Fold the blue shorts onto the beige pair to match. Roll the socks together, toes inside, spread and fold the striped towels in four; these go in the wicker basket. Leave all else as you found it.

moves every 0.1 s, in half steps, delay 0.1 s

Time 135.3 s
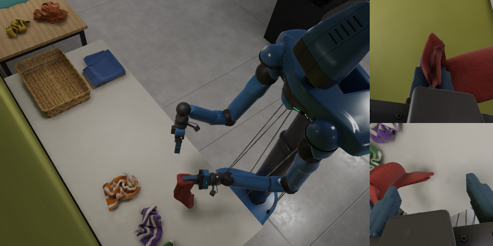C556 R509867456492589455501545589094e580854501 L517866409400496492500588452009e654859406

L500498500466500503500
L500498500465498501500
L500498500465498501500
L500498500465500501500
L502498500465500501500
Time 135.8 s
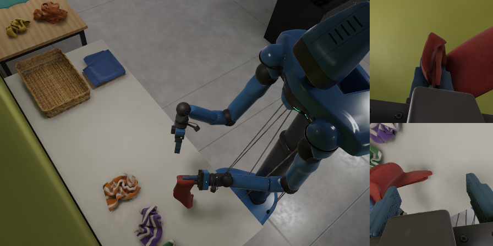C556 R509867456492589455501545589094e580854501 L516866409401492493500568426009e654859406

L502498502465498501500
L500498502465498501500
L500498500465500501500
L500500500467500500500
L500500502467498500500
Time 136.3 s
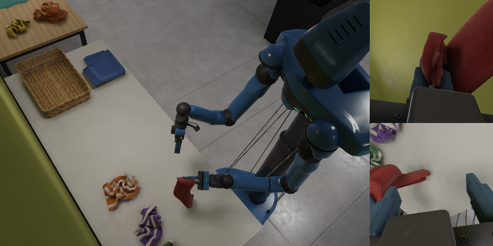C556 R509867456492589455501545589094e580854501 L517865409401489495500540408009e654859407

L500498502465498501500
L500498502465500501500
L500498502465500501500
L500498500465498501500
L500498500465498501500
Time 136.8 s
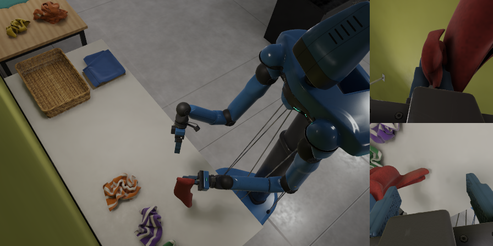C556 R509867456492589455501545589094e580854501 L517865409401488498501508400009e654859407

L500498502467500500500
L500500502467500500500
L500500502465500501500
L500500502468500502500
L500500500482498501500
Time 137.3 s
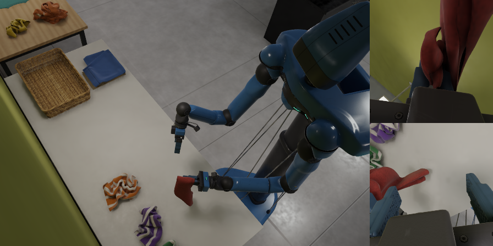C556 R509867456492589455501545589094e580854501 L517865409401487501502476403009e654859407

L500500500494498499500
hold
L502498500
hold
hold
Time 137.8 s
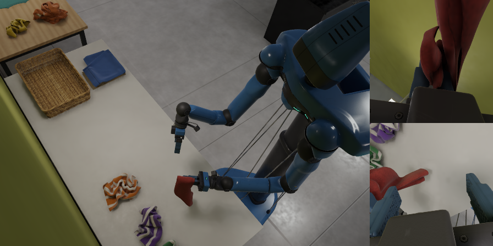C556 R509867456492589455501545589094e580854501 L517865409401487501503471404009e654859407

L500500500
hold
hold
hold
hold
hold
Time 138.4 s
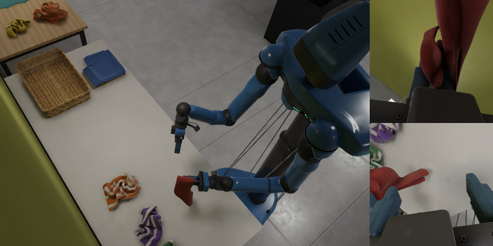C556 R509867456492589455501545589094e580854501 L517865409401487501503471404009e654859407

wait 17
L500500502486500501500
L500502502472500501500
L500502500467500500500
L500502500467500500500
L500502502469500500500
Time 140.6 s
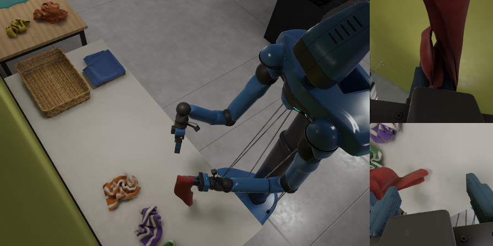C556 R509867456492589455501545589094e580854501 L517866409401487504503453412009e653859407

L500504502469500500500
L500502502467498500500
L500502502467498500500
L500502502467500500500
L500504500467500498500
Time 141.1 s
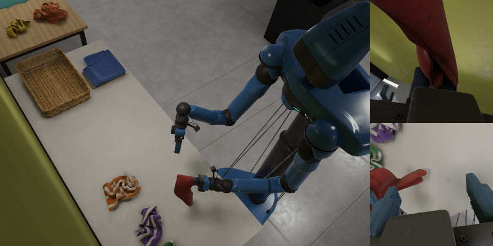C556 R509867456492589455501545589094e580854501 L517867410401488507504428430009e653859407

L500504500469500498500
L500502502469500500500
L502502502467500500500
L502504500467500500500
L500504500469500500500
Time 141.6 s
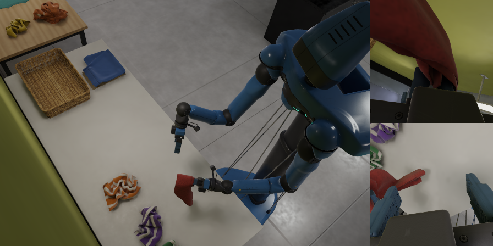C556 R509867456492589455501545589094e580854501 L517868410401491510504410456009e654859408

L498502502469500500500
L500502502467500500500
L500504502467500500500
L500504502467500500500
L500502500467500500500
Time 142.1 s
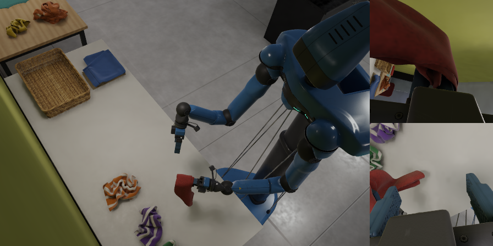C556 R509867456492589455501545589094e580854501 L517869410401494512504401485009e654859408

L500502500467500500500
L500504500469500498500
L502504500469500498500
L502504500467502500500
L500504502467502500500
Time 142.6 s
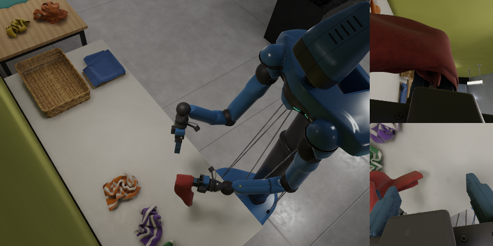C556 R509867456492589455501545589094e580854501 L517870410401499514503401515009e654859408

L500504502469500500500
L500504500469500500500
L500504500467500500500
L500502500467500498500
L500504500467502498500
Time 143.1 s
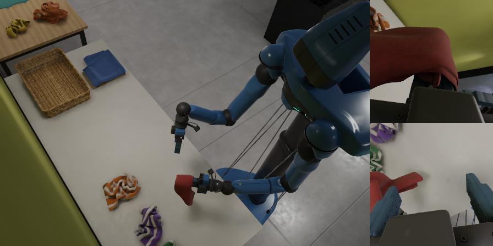C556 R509867456492589455501545589094e580854501 L516871410401503514504411545009e654859408

L502504500467502500500
L502504500471500499500
L500502500482500500500
hold
hold
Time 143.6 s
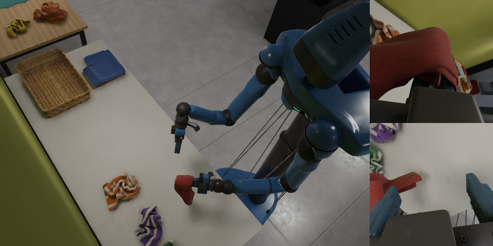C556 R509867456492589455501545589094e580854501 L517872410401507514504424564009e654859408

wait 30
L502500500498500500500
L502500500490502500500
L500502502479506498500
L500502502475506499500
L500502500475506499500
